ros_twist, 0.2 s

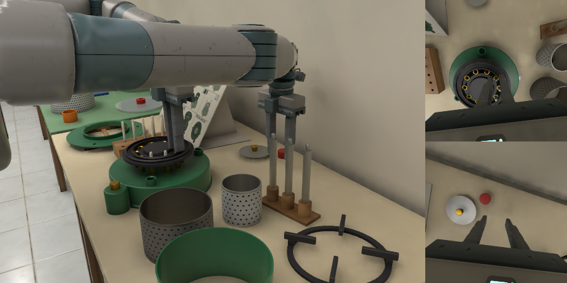R 776 -44 845, 0 0 -100, 0 -100 0, 54. L 502 42 917, 0 0 -100, 0 -100 0, 19. Base. Camera 58 -743 1274, 54 76 -37, 81 -59 -5

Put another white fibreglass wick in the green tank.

right_twist: {linear: {x: 0.000, y: 0.000, z: 0.000}, angular: {x: 0.00, y: 0.00, z: 0.00}}
right_gripper: {position: 0.054}
left_twist: {linear: {x: 0.000, y: 0.000, z: 0.000}, angular: {x: 0.00, y: 0.00, z: 0.00}}
left_gripper: {position: 0.019}
cmd_vel: {linear: {x: 0.000, y: 0.000}, angular: {z: 0.00}}
